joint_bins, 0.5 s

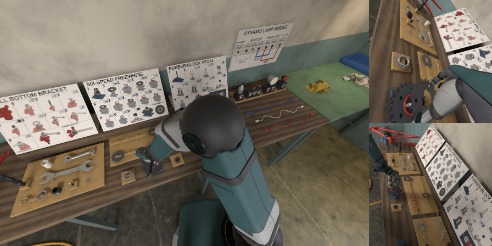R joints -55 27 128 -12 -19, 334 401 105, 18 -8 -98, 34 94 -1, 59, tips 15 -5 125, 15 93 126, 6 45 63. Torso joints 669. Base. Camera 17 181 796, 64 7 -77, 10 -99 0

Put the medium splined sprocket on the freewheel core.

128 126 132 126 130 116 128 128 128 128 128 128 128 128 128 128 128 128 128
